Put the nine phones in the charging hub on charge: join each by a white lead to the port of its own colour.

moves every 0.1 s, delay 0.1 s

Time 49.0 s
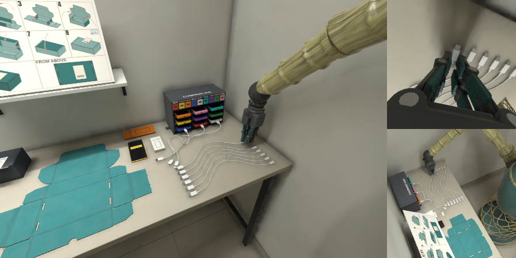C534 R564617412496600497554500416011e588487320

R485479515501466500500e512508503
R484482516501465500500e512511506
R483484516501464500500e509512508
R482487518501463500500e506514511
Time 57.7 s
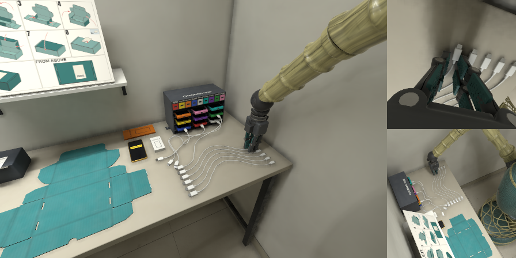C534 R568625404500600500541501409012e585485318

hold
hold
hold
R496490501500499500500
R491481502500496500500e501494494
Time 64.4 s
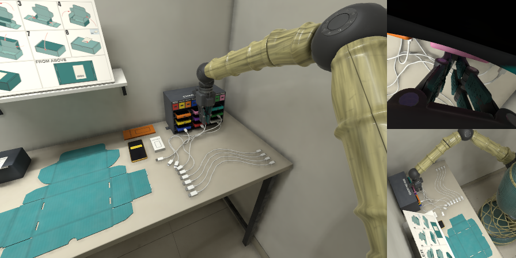C534 R515608436500600500591500541022e574508340

hold
R501496498
R502489495
R506485486
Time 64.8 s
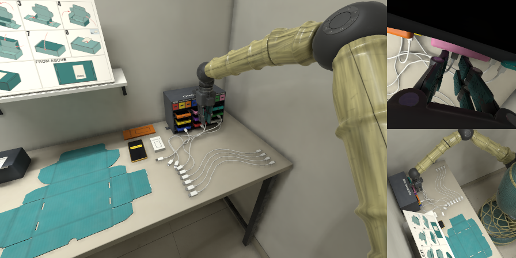C534 R516606435500600500591500541022e575507338

R512485474
R520488468500503500500
R528493468500509500500e528479476
R534499472499517500511e526481477
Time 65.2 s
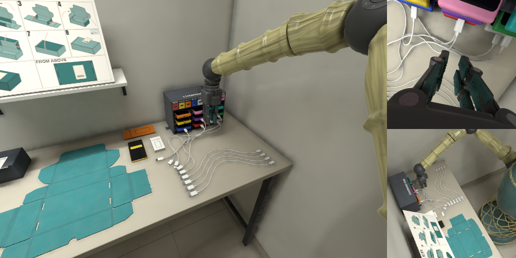C534 R524601423500600501594500535022e584497329

R538502475499527500500e519480476
R538503478499533500500e513479477
R536503480500535500500e508481478
R536503482500536500500e504481479
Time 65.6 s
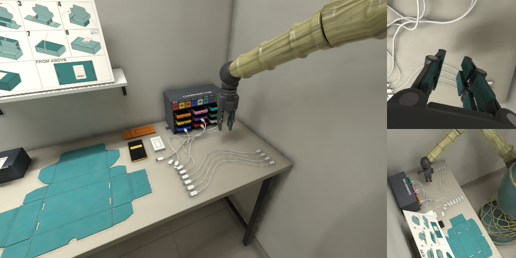C534 R541602412500600501599501490033e591488319

R535504483499536500500e501483481
R534503483499536499500e498484483
R534504483499536499500e497484483
R535506482500535499500e497485484
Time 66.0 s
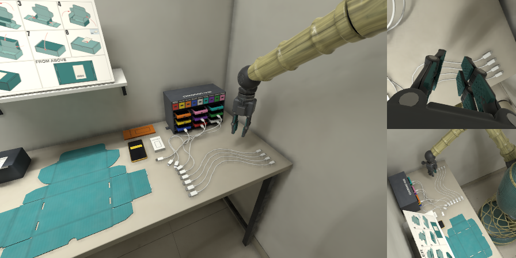C534 R556604405499600500579500438033e591480310

R536509482500533499500
R531515484500528500500
R522523489500521500500
R512526494499512499500
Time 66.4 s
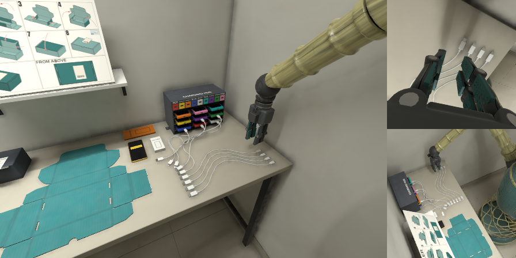C534 R570611398499600501546501411033e590477307

R504523498499505499500
R500515499
R500506499
hold
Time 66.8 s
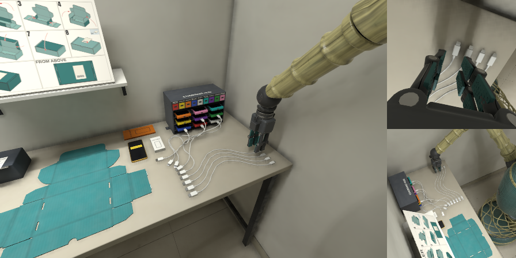C534 R571618397500600500541500409033e588480311

hold
hold
R500504500500500500486
R500509500
R500511501
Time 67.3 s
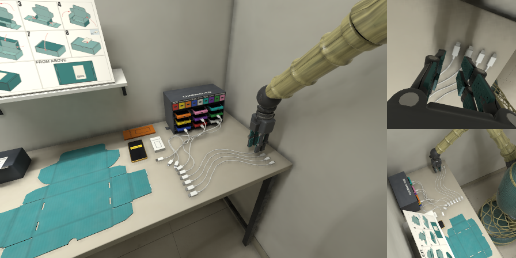C534 R571620397500600500541500409020e588480312

R500510500e502505504
R500508500e502504504
R500508500e501504504
R499505500
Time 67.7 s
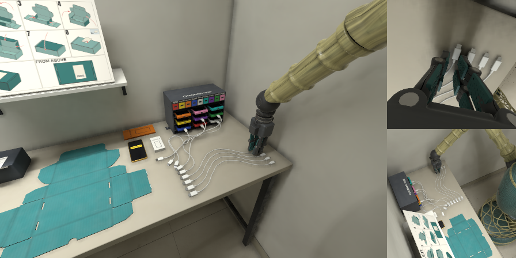C534 R571624398500600500541500409019e588482314

hold
R499500499501500500481
hold
R500500500
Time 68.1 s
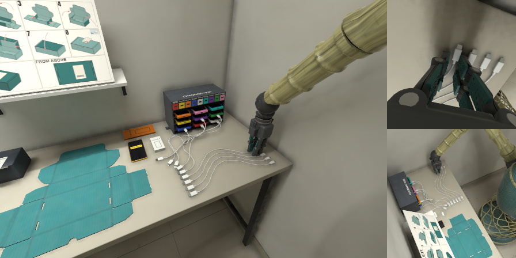C534 R571625397500600501541501409019e588482314

hold
hold
hold
hold
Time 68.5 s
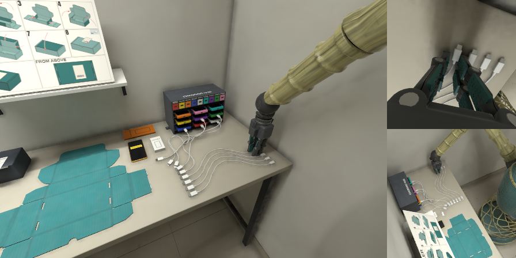C534 R571625398500600501541501409012e588482314

hold
hold
hold
R495491501
R488483502500499500500
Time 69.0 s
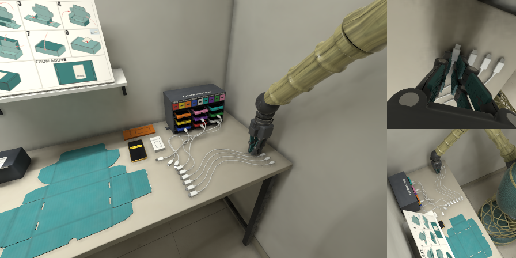C534 R569623398500600500542501409012e587482313

R480478503500493500500
R474478504500486500500
R466479506499478500500e499499499
R457480508499471500500e500503503
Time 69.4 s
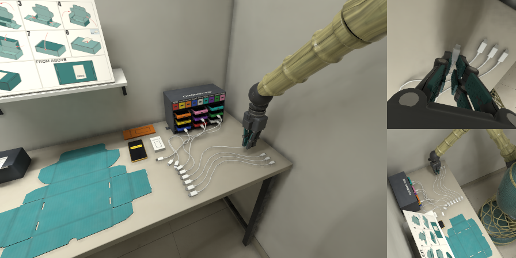C534 R559614400500600500559500420012e585479311

R453482509500466500500e500505507
R452484508500463501500e501508510
R452486509500462501500e500510512
R452490509500462501500e498513515
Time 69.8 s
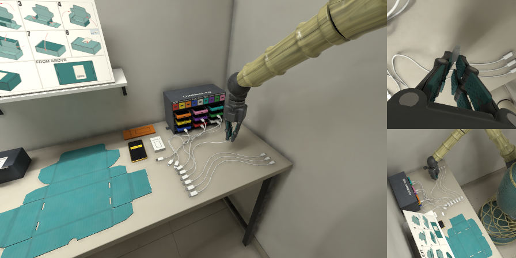C534 R538607403500600500593500463011e585483316

R451494509500463501500e495515518
R450496509500463501500e491517520
R449499509500465501500e487518521
R451501510501470500500e483518521
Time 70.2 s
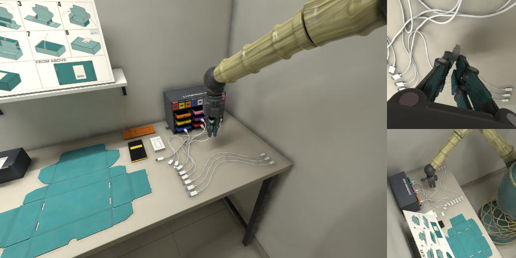C534 R516605407500600499598500518011e580490324

R458502514501478500500
R466503517500486501500
R476504520500494501500
R484505522
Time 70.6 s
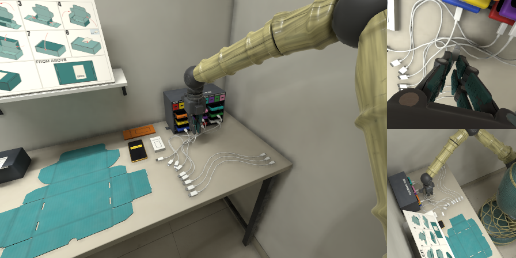C534 R500606416500600499591500541011e571497333

R488505521
R491504517
R496503509
R499500503
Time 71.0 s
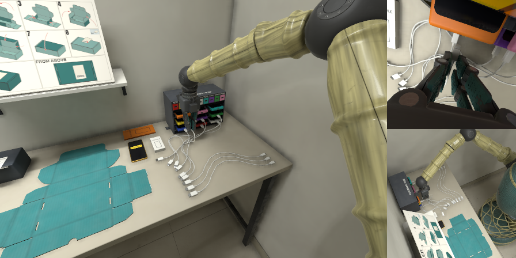C534 R497608422500600499591500541011e566502337

hold
hold
hold
hold
hold
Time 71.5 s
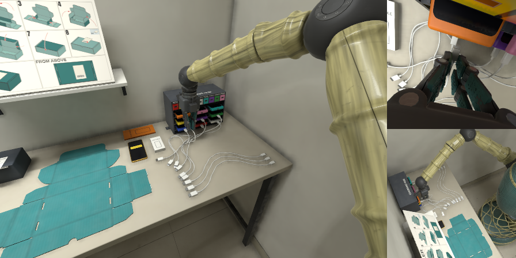C534 R497608422500600500591500541011e566502337

R500500500
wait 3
R497500500
R494501502500499500500
R494501504
R496500504
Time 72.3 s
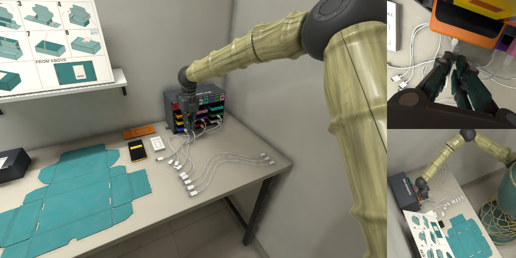C534 R495608423500600500591500542011e564503338

hold
hold
R500500500
hold
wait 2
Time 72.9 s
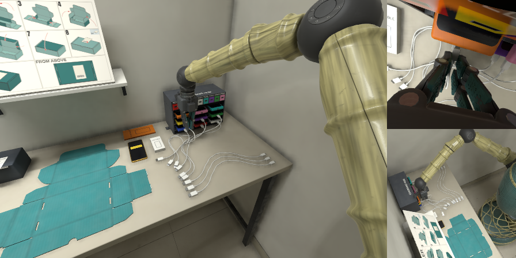C534 R495608424500600500591500541011e564504338

R499499501
R498499503
R498499504e500504503
R498499505e500505503
R498500505
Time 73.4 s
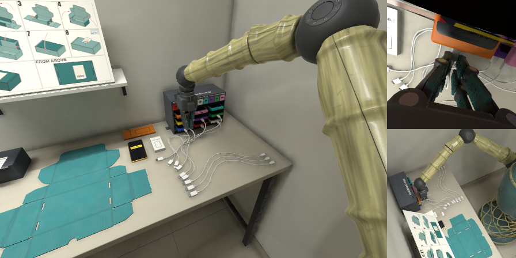C534 R494608425500600500591500542011e564505339

R497500505
R496500507
R496500507
hold
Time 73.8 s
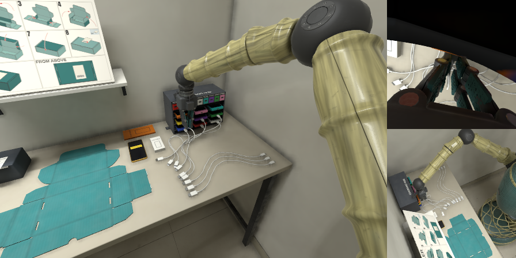C534 R493608427501600499591500541012e562506340

R498500505502500501500
hold
hold
R498500504
R499500502
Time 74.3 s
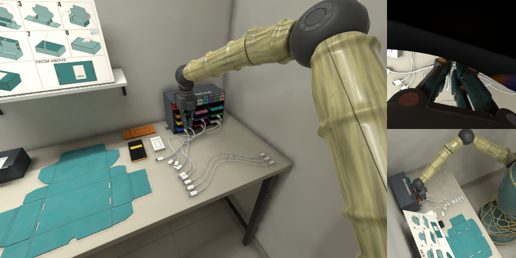C534 R493608427500600499591500541011e562506340

R499500501
R500500500
hold
hold
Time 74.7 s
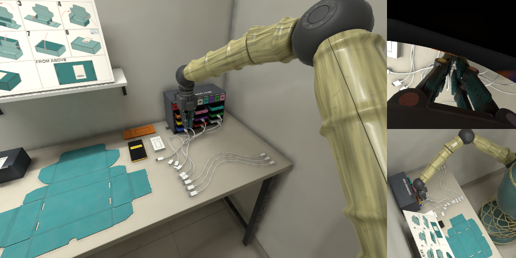C534 R494608426500600500591500541011e563505339

R500499500
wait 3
R500500500500500500510
hold
R499500499
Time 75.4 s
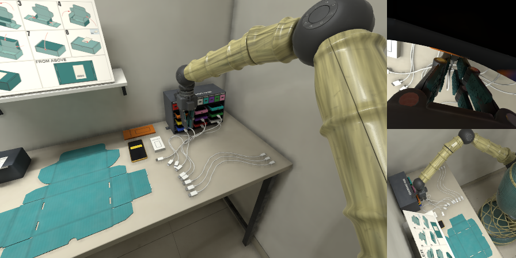C534 R494608426500600500591500541022e563505339

hold
R500498499
R502492496
R504486491
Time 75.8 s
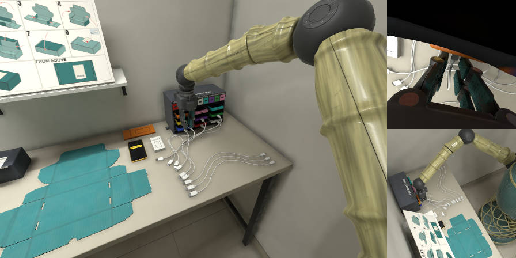C534 R494607425500600500591500541022e564504338

R511484479
R519486469500501500500e525476480
R531490468500506500500e531476477
R541496472500512500511e532478476
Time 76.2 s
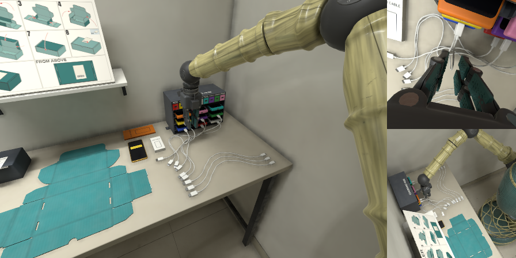C534 R502601414500600501593500538022e573495330

R550501477499521500500e529480475
R555503481499530500500e525480475
R556504483499536500500e520480475
R555504484499538499500e515481475
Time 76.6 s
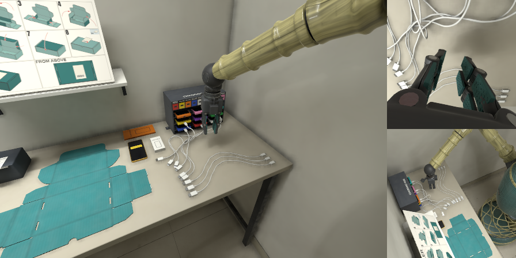C534 R526602405499600500600501496033e585485318

R552504485499537499500e510482476
R551503486500538499500e507483477
R553503485500538499500
R553504484499537499500
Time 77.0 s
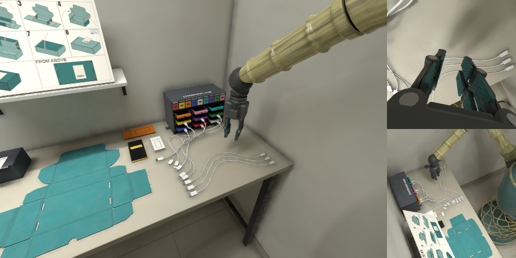C534 R549604398499600501581501442033e589478308

R554506485499535499500
R552510486500531499500e507492486
R540519488500522499500
R527527492500514499500
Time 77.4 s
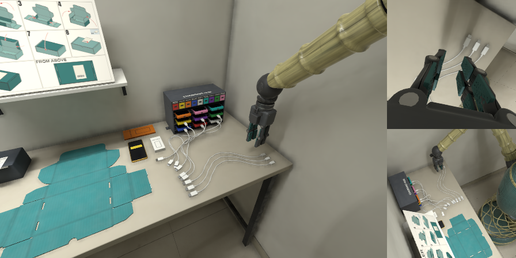C534 R572611392499600500545500411033e592475303

R512527497500507499500
R503521499
R500512499
hold
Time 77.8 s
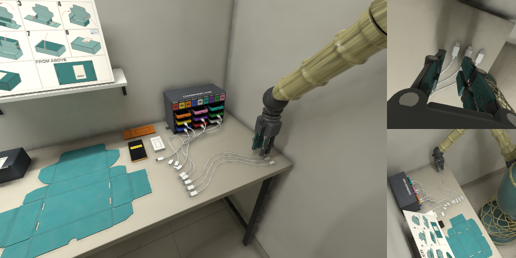C534 R574619391500600500541500409033e591477306

hold
hold
hold
R499504500500500500486
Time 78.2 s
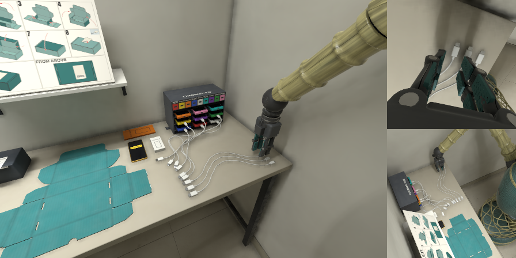C534 R574619391500600500541500409033e591477307

R499508500
R499509500
R500509500
R500509500e504506506
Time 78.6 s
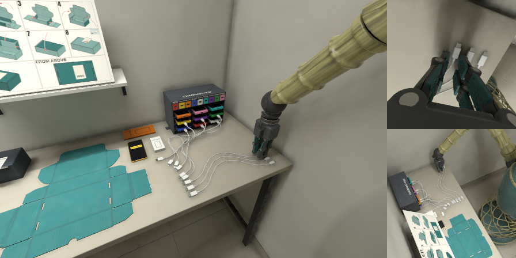C534 R574623391500600500541500409019e590479309

R500509500e504506505
R500505500e501503503
Re500501501
R499499499500500500481
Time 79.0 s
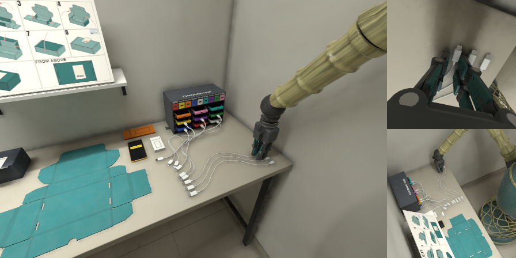C534 R574625391500600500541500409019e591480310

hold
hold
hold
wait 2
R498492503
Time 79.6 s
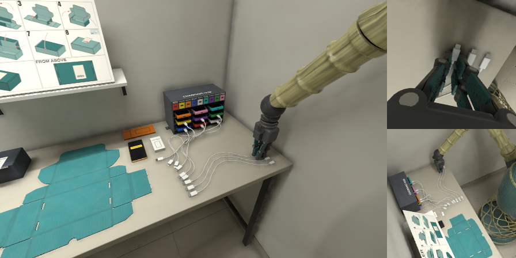C534 R574625391500600500541500409011e591480310

R495483507500498500500
R492477510500492500500
R490474513500484500500
R486472518500476500500
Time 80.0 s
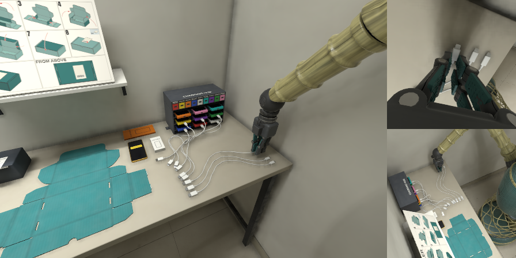C534 R571616395500600500553500415011e592479308

R484471522500470500500
R483472524499467500500e518511505
R482473524500465501500
R482476525500465501500
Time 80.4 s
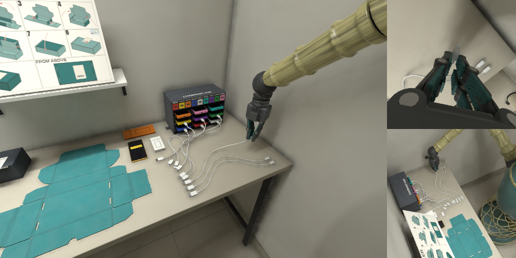C534 R564604404500600500583500445011e599483309

R481480526500465500500
R478485529500464500500e504520520
R476490531500464501500e501524524
R477496533501466501500e496525526
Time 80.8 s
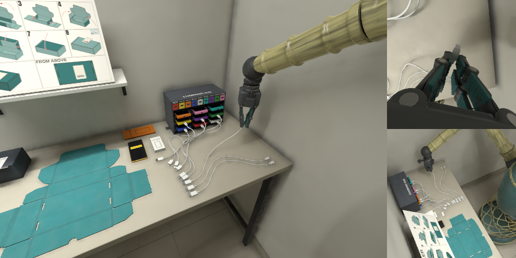C534 R556596417500600499600500497011e600491318

R477500533501470500500e491525527
R478502530501477500500
R482504528501484500500
R487505525500492500500
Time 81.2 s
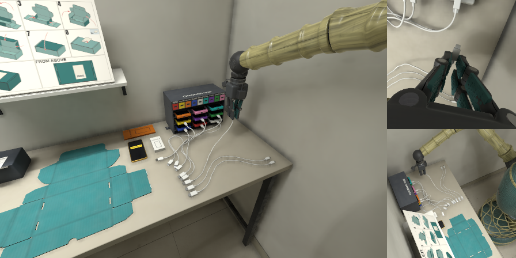C534 R545596432500600500592500539012e595501329

R488505523
R490505520501500500500
R492503516
R496502509
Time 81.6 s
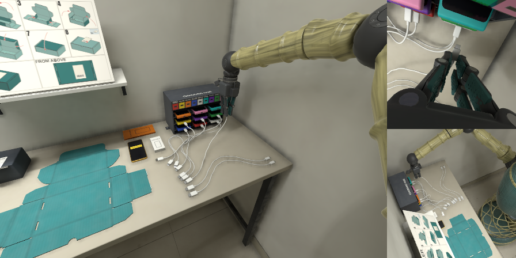C534 R541598440500600500591500541012e588507336

hold
hold
hold
hold
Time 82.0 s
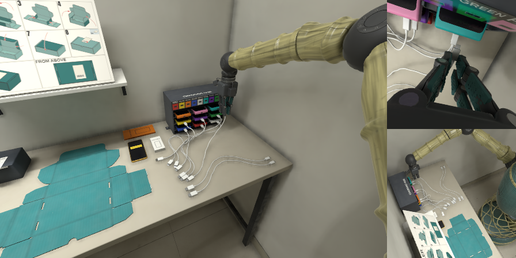C534 R541598442500600500591500541012e587507336

hold
R496499501
R493499503
R493499504
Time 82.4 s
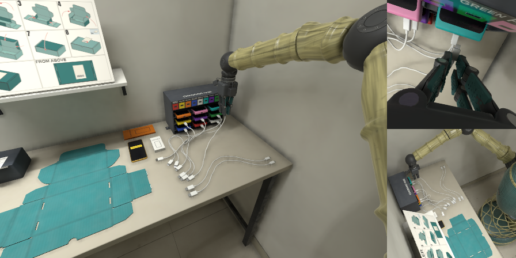C534 R539598442500600500591500541012e586508337

R496500504
hold
R499500501
hold
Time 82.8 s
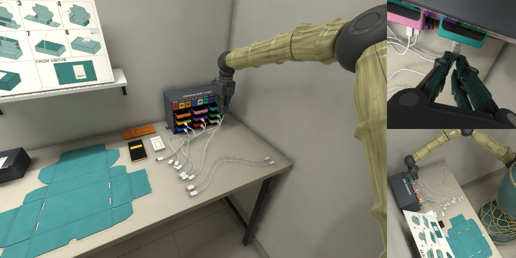C534 R538598444500600500591500541012e585508338

hold
hold
R499500502
R498500504
